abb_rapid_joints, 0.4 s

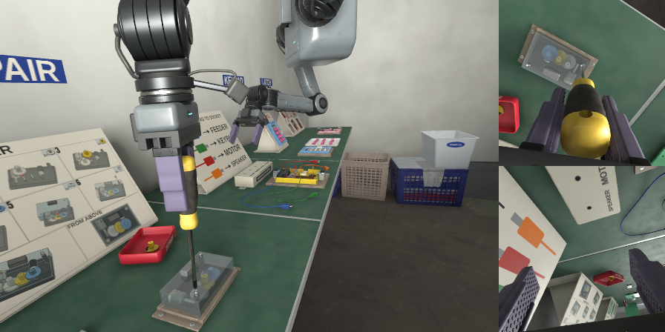R joints -24 4 -33 128 -18 -70 -7, 291 49 160, 35 51 -79, -82 58 0, 94. L joints -59 111 17 67 -52 26 83, 392 698 196, 0 0 -100, 13 99 0, 36. Torso joints 513. Base. Camera 309 1042 320, -3 -97 -25, -100 5 -7
T_ROB_R: MoveAbsJ [-24.2,4.1,-33.0,128.2,-17.9,-69.9,-7.1], vmax, fine, tool0;
T_ROB_R: g_MoveTo 94.0;
T_ROB_L: MoveAbsJ [-59.4,111.3,17.4,66.5,-52.3,26.0,82.6], vmax, fine, tool0;
T_ROB_L: g_MoveTo 35.7;
Set_torso [513.1];
Set_base [0.0,0.0,0.0];

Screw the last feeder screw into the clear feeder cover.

T_ROB_R: MoveAbsJ [-24.2,4.1,-33.0,128.1,-17.8,-69.8,-7.1], vmax, fine, tool0;
T_ROB_L: MoveAbsJ [-59.8,111.3,17.8,66.3,-52.4,26.1,135.1], vmax, fine, tool0;
T_ROB_L: g_MoveTo 0.0;
Set_base [0.1,-0.1,0.0];
